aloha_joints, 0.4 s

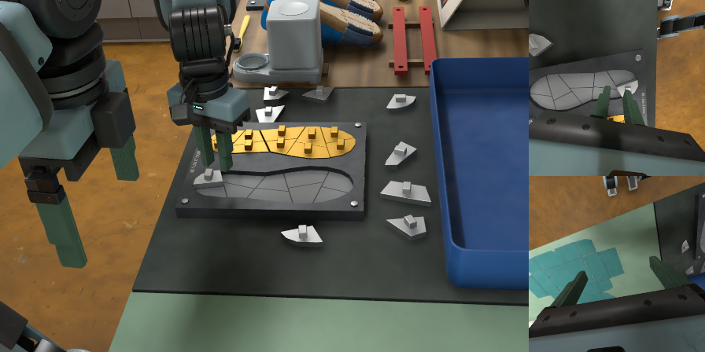R joints 145 36 -81 108 -63 105 -103, 424 -145 299, 0 0 -100, 0 100 0, 110. L joints 135 60 -110 132 91 -80 144, 387 249 68, 0 0 -100, -96 30 0, 23. Torso joints 360. Base. Camera 715 -589 695, -23 77 -60, 97 23 -9
[2.360, 1.043, -1.922, 2.309, 1.582, -1.390, 2.513, 0.21, 2.530, 0.630, -1.418, 1.881, -1.103, 1.833, -1.800, 1.00, 0.360, 0.000, 0.000, 0.000]

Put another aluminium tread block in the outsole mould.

[2.335, 0.900, -1.878, 2.142, 1.624, -1.390, 1.692, 0.21, 2.537, 0.628, -1.414, 1.875, -1.098, 1.839, -1.801, 1.00, 0.357, 0.000, 0.000, 0.000]
